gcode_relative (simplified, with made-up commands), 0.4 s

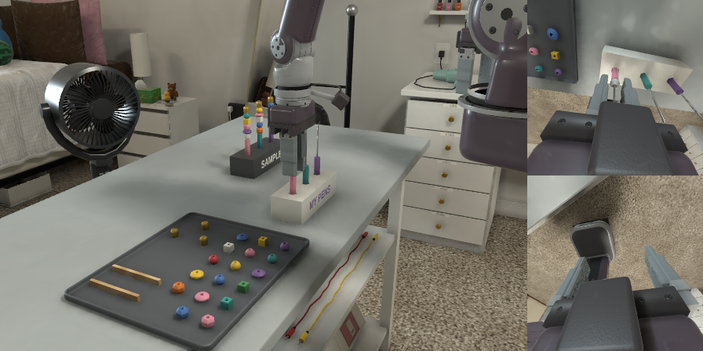R 313 -270 997, 0 0 -100, 0 -100 0, 94. L 449 165 885, -2 0 -100, 31 -95 -1, 24. Base. Camera -163 826 1206, 68 -65 -35, -69 -72 -1

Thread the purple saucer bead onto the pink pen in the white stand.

T2 G91 G1 X-4.8 Y8.4 Z67.0 A0.0 B0.0 C0.0 S31.4
